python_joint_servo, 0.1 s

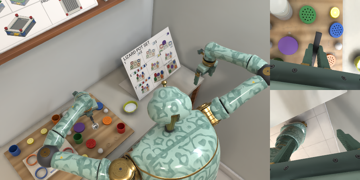R joints 40 130 -26 124 152 -94 39, 305 -458 185, -1 0 -100, 0 -100 0, 110. L joints 100 46 -84 110 109 -97 87, 540 168 87, 29 -14 -95, -13 -99 11, 13. Torso joints 259. Base. Camera -231 405 1199, 52 -37 -77, -58 -81 0
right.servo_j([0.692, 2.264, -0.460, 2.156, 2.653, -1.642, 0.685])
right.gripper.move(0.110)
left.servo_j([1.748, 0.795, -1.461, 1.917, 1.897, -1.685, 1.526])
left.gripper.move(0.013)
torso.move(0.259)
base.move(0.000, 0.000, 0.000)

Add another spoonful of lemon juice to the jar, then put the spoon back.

left.servo_j([1.794, 0.727, -1.546, 1.883, 1.988, -1.775, 1.713])
left.gripper.move(0.000)
